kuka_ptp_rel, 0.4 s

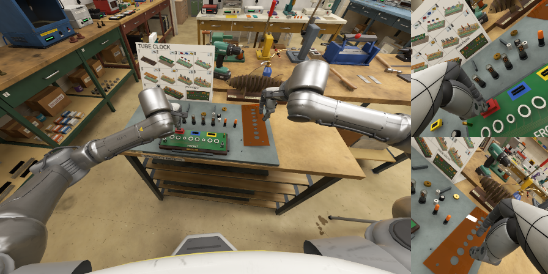R joints 44 71 -42 137 49 -86 71, 565 -271 160, 0 0 -100, 100 -1 0, 13, tips 15 30 135, 16 71 135, 7 47 81, -11 43 72. L joints 47 37 -51 124 30 -95 64, 599 83 85, 0 0 -100, -98 18 0, 0, tips 17 -43 134, 18 -53 135, 7 -48 68, -11 -46 61. Torso joints 719. Base. Head -4 50. Camera 132 -7 554, 64 -5 -77, -7 -100 0

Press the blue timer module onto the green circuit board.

R: PTP_REL {A1 -0.03, A2 -0.03, A3 -0.04, A4 0.05, A5 -0.09, A6 -0.03, A7 0.05}
L: PTP_REL {A1 -1.77, A2 6.62, A3 4.32, A4 1.57, A5 4.45, A6 3.19, A7 -3.36}
L: GRIP(13.7)
L: SET_thumb({thumb_x -7.2, thumb_y 51.4, thumb_z 17.5})
L: SET_index({index_x -9.2, index_y -52.9, index_z 20.0})
L: SET_middle({middle_x 0.0, middle_y 1.1, middle_z 11.1})
L: SET_ring({ring_x 0.0, ring_y 2.1, ring_z 8.7})
